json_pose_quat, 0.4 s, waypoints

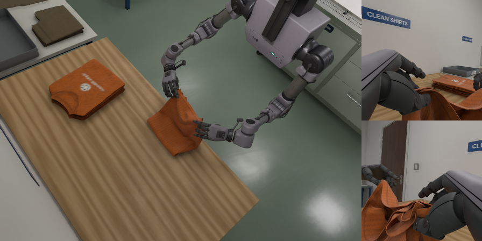R 426 -175 174, 13 80 -59, 73 33 60, 21, tips 16 38 124, 25 96 127, 5 52 128, -13 69 122, -33 70 110. L 469 49 209, 7 -81 -58, -81 29 -51, 14, tips 17 -44 123, 25 -94 128, 5 -51 127, -13 -69 122, -37 -90 109. Base. Camera 1163 404 1362, -45 -31 -84, -74 65 16
{"right": {"position": [0.426, -0.175, 0.174], "rotation": [0.125, -0.383, -0.805, -0.435], "gripper": 0.021, "thumb": [0.016, 0.038, 0.124], "index": [0.025, 0.096, 0.127], "middle": [0.005, 0.052, 0.128], "ring": [-0.013, 0.069, 0.122], "little": [-0.033, 0.070, 0.110]}, "left": {"position": [0.469, 0.049, 0.209], "rotation": [0.182, 0.417, -0.784, 0.423], "gripper": 0.014, "thumb": [0.017, -0.044, 0.123], "index": [0.025, -0.094, 0.128], "middle": [0.005, -0.051, 0.127], "ring": [-0.013, -0.069, 0.122], "little": [-0.037, -0.090, 0.109]}, "base": [0.000, 0.000, 0.000]}

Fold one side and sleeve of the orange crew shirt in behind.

{"right": {"position": [0.411, -0.203, 0.133], "rotation": [0.060, -0.335, -0.829, -0.444], "gripper": 0.006, "thumb": [0.016, 0.047, 0.121], "index": [0.026, 0.096, 0.128], "middle": [0.005, 0.044, 0.124], "ring": [-0.013, 0.069, 0.121], "little": [-0.032, 0.070, 0.110]}, "left": {"position": [0.466, 0.022, 0.191], "rotation": [0.157, 0.398, -0.797, 0.426], "gripper": 0.000, "thumb": [0.016, -0.052, 0.120], "index": [0.025, -0.096, 0.127], "middle": [0.005, -0.043, 0.123]}}
